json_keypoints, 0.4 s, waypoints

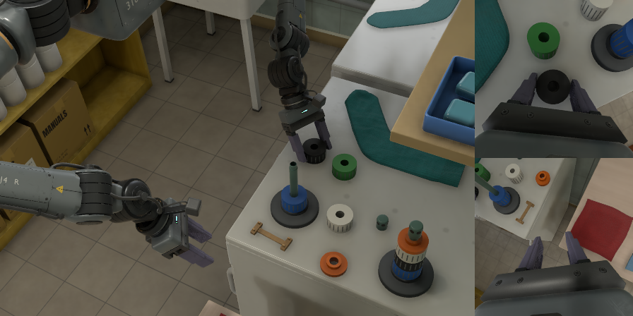R 341 -309 1005, 44 30 -85, 57 -82 0, 46. L 377 119 871, 49 -29 -82, -51 -86 0, 64. Base. Camera 790 -787 1991, -38 54 -75, 87 49 -9
{"right": {"points": [288.3, -345.7, 1106.9, 322.0, -282.5, 1005.2, 359.4, -336.3, 1005.3]}, "left": {"points": [317.9, 153.8, 969.2, 355.3, 82.7, 870.7, 398.3, 155.1, 870.8]}, "base": [0.0, 0.0, 0.000]}

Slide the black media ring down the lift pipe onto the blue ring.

{"right": {"points": [288.3, -345.7, 1106.9, 322.1, -282.5, 1005.2, 359.5, -336.2, 1005.3]}, "left": {"points": [317.8, 154.2, 972.8, 358.5, 88.3, 874.2, 395.2, 150.3, 874.3]}, "base": [0.0, -0.1, 0.000]}
